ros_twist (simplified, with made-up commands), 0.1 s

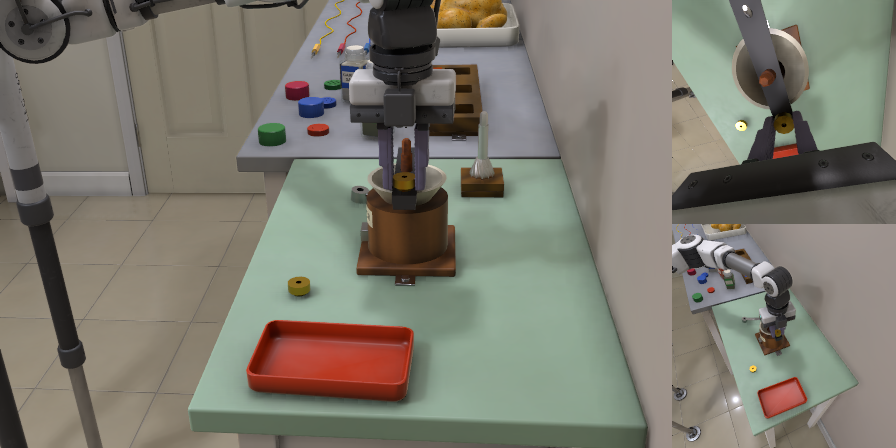R 728 -336 131, 0 0 -100, 98 -21 0, 25. Camera 637 -1213 512, 1 90 -44, 100 -4 -5

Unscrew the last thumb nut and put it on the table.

twist: {linear: {x: 0.005, y: 0.006, z: 0.001}, angular: {x: 0.01, y: 0.01, z: 2.13}}
gripper: {position: 0.000}
